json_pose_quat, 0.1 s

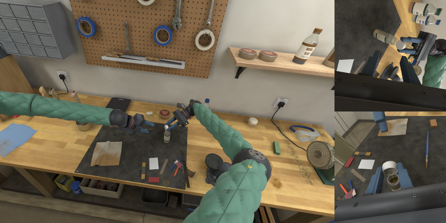R 858 -266 136, -43 73 -52, 86 51 0, 30. L 797 -162 171, 40 -69 -61, 30 -52 80, 46. Camera 181 -298 850, 75 5 -66, 12 -99 7
{"right": {"position": [0.858, -0.266, 0.136], "rotation": [0.424, -0.435, -0.757, -0.241], "gripper": 0.030}, "left": {"position": [0.797, -0.162, 0.171], "rotation": [0.429, 0.866, 0.231, 0.114], "gripper": 0.046}}

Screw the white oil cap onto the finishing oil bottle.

{"right": {"position": [0.859, -0.268, 0.135], "rotation": [0.468, -0.419, -0.731, -0.268], "gripper": 0.026}, "left": {"position": [0.809, -0.181, 0.173], "rotation": [0.460, 0.848, 0.231, 0.124]}}
